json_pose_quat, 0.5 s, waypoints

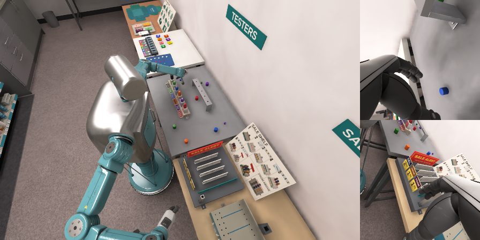R 280 -484 188, 0 0 -100, 50 86 0, 96, tips 15 -12 123, 24 105 124, 4 106 125. L 298 680 58, -44 43 -79, -71 -71 1, 76, tips 16 -3 124, 23 -94 126, 6 -94 125. Base. Camera 355 -535 1114, -4 56 -83, 100 4 -2
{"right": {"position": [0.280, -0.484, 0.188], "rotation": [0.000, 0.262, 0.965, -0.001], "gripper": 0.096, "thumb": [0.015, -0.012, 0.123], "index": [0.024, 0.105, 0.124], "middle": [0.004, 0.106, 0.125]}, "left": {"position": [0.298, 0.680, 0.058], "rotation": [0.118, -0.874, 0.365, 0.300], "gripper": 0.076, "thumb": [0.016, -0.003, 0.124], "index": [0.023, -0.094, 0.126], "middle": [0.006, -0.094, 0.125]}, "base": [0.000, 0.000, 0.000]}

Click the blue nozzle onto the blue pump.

{"right": {"rotation": [0.000, 0.262, 0.965, 0.000], "index": [0.023, 0.106, 0.124]}, "left": {"position": [0.294, 0.681, 0.058], "rotation": [0.112, -0.787, 0.591, 0.140], "gripper": 0.043, "thumb": [0.015, -0.017, 0.124], "index": [0.023, -0.076, 0.126], "middle": [0.006, -0.075, 0.125]}}
